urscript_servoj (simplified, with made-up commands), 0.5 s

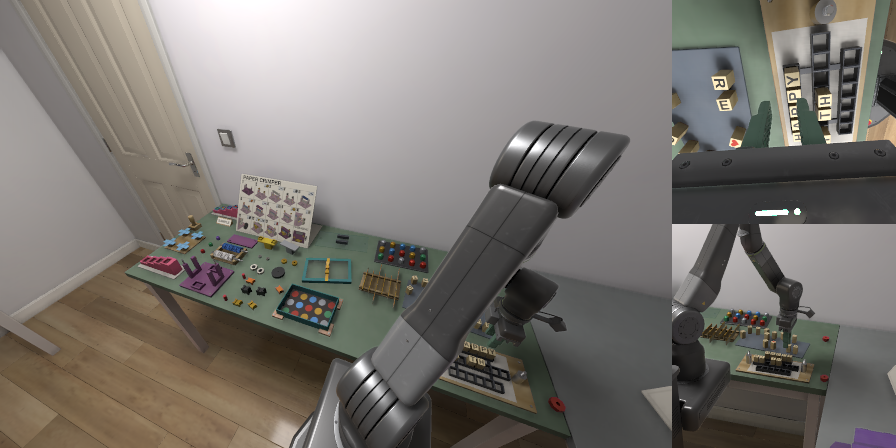R joints 34 40 103 0 37 -122, 368 -289 93, 0 0 -100, -100 3 0, 27. Torso joints 475. Base. Camera -87 28 751, 75 27 -60, 34 -94 0
servoj([0.5971, 0.7065, 1.7917, -0.0033, 0.6465, -2.1304])
rq_move(193)
set_torso([0.475])
set_base([0.000, 0.000, 0.0000])

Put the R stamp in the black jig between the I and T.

servoj([0.5492, 0.8421, 1.5718, -0.0013, 0.7238, -2.0245])
set_base([0.000, 0.000, 0.0002])
